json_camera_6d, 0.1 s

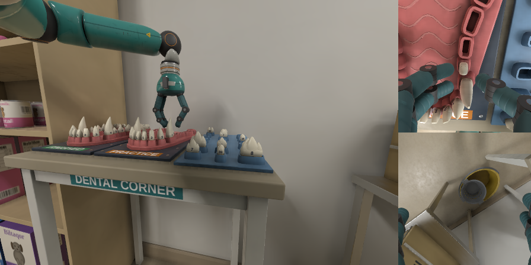R 293 -120 76, 0 99 14, -70 -10 71, 126, tips 0 -75 146, 12 74 147, -12 74 147. L -90 -33 435, 0 99 13, 98 3 -21, 24, tips 0 21 146, 12 -20 147, -12 -20 147. Base. Head 46 8. Camera 88, 0 -99 -14
{"right": {"position": [0.293, -0.120, 0.076], "rotation": [-0.717, 0.101, -0.690, -0.697, -0.104, 0.709], "gripper": 0.126, "thumb": [0.000, -0.075, 0.146], "index": [0.012, 0.074, 0.147], "middle": [-0.012, 0.074, 0.147]}, "left": {"position": [-0.090, -0.033, 0.435], "rotation": [0.210, -0.131, 0.969, 0.978, 0.025, -0.208], "gripper": 0.024, "thumb": [0.000, 0.021, 0.146], "index": [0.012, -0.020, 0.147], "middle": [-0.012, -0.020, 0.147]}, "base": [0.000, 0.000, 0.000], "head": [0.800, 0.145]}

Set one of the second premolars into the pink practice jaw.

{"right": {"position": [0.293, -0.120, 0.076], "rotation": [-0.717, 0.101, -0.690, -0.697, -0.104, 0.709], "gripper": 0.126, "thumb": [0.000, -0.075, 0.146], "index": [0.012, 0.074, 0.147], "middle": [-0.012, 0.074, 0.147]}, "left": {"position": [-0.083, -0.063, 0.427], "rotation": [0.265, -0.130, 0.955, 0.964, 0.033, -0.263], "gripper": 0.027, "thumb": [0.000, 0.022, 0.146], "index": [0.012, -0.022, 0.147], "middle": [-0.012, -0.022, 0.147]}, "base": [0.000, 0.000, 0.000], "head": [0.799, 0.145]}
